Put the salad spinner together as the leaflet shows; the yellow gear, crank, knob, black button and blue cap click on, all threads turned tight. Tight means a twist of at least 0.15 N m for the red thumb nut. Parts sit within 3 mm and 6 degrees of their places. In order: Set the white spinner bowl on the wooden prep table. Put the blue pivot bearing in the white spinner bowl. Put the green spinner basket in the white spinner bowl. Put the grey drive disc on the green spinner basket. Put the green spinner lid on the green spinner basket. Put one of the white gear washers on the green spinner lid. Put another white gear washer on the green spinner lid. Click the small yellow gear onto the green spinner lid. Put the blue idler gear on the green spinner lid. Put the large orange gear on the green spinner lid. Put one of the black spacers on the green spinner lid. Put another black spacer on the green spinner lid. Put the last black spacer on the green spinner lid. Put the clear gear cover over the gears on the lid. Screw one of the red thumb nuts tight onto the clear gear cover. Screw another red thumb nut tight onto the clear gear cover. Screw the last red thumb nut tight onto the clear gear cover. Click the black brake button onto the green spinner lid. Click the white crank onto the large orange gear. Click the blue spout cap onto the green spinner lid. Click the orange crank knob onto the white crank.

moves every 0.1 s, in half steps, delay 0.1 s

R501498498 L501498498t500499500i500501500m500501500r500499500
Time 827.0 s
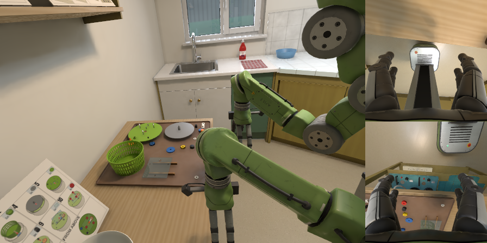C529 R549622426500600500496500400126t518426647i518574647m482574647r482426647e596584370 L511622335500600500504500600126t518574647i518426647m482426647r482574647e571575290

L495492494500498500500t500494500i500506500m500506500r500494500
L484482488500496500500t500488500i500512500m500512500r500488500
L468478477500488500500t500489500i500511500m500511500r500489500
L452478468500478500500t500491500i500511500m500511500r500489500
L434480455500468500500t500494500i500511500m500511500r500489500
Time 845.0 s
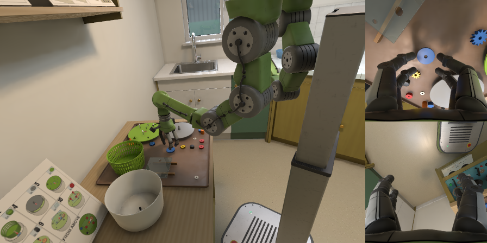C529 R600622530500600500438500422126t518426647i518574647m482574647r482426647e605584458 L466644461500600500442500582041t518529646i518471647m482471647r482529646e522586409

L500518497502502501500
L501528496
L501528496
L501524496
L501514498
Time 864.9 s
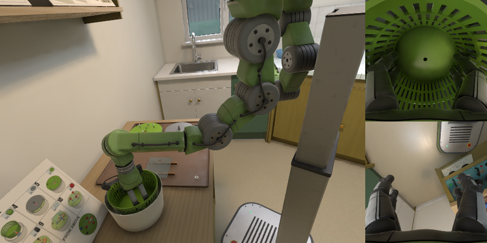C529 R600622530500600500438500422126t518426647i518574647m482574647r482426647e605584458 L440640372500600500442500582112t519563647i518434647m482435647r482562648e516582385

L502506501i500464481m500463480
L503508500m500462479
L503508500
L503508500i500464480
L503508500
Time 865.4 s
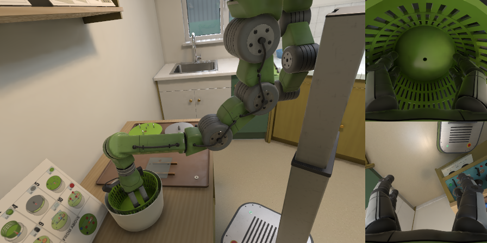C529 R600622530500600500438500422126t518426647i518574647m482574647r482426647e605584458 L440642373500600500442500582112t519562647i518434647m482434647r482562648e516583385

L503508500i500463480
L501506498m500461478
L500506500i500463480
L503506500
L503506500
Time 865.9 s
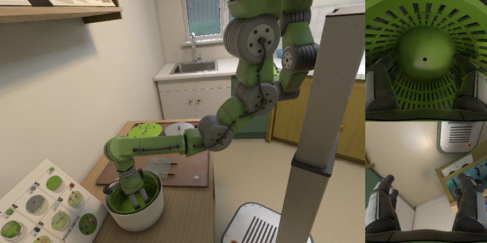C529 R600622530500600500438500422126t518426647i518574647m482574647r482426647e605584458 L440645373500600500442500582112t519562647i518434647m482434647r482562648e516584385

L503506500i500463479m500461477
L503508500i500462479m500460477
L503506500
Lt500518494
hold
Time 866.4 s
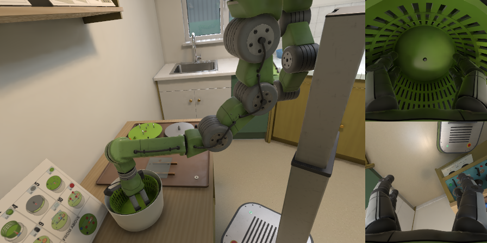C529 R600622530500600500438500422126t518426647i518574647m482574647r482426647e605584458 L440646373500600500442500582112t519562647i518434647m482434647r482562648e516584385

L503504500500500500500
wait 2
L503500500
L503498500t500506498i500482492m500481491r500523490
Lt500499499i500499498m500499498r500506497
Lt500498500i500503500m500503500r500501499
